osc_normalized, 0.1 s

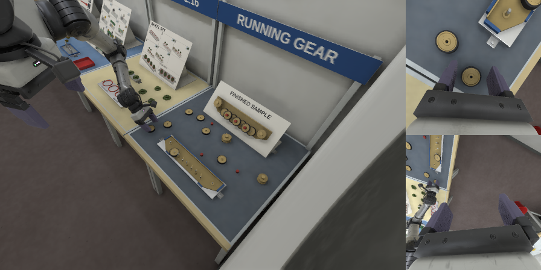R 496 37 537, 2 6 -100, 51 -86 -5, 94. L 233 353 42, 52 24 -82, 42 -91 0, 61. Base. Camera 894 21 799, -44 48 -76, 70 71 5

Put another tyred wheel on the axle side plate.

[0.000, 0.000, 0.000, 0.000, 0.000, 0.000, -1.00, -0.002, -0.003, -0.031, 0.000, 0.000, 0.000, -0.30, 0.000, 0.000, 0.000]
